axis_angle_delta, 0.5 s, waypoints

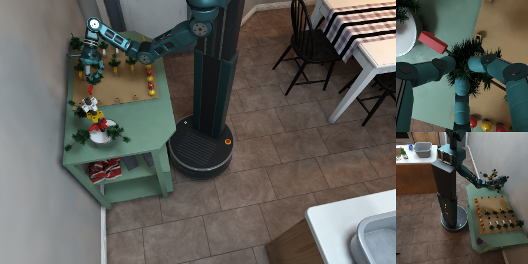R 374 -458 1067, 27 -6 -96, -89 -39 -23, 18, tips 0 -18 152, 15 9 152, -15 8 152. Base. Camera 971 432 2048, -48 -23 -85, -47 88 2

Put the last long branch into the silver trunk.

position: 5.8 12.0 -2.0; rotation: -0.04 0.17 -0.98 23.9; gripper: 0.3; thumb: 0.0 1.1 -0.5; index: -1.6 -0.9 -0.9; middle: 1.6 -0.9 -0.9
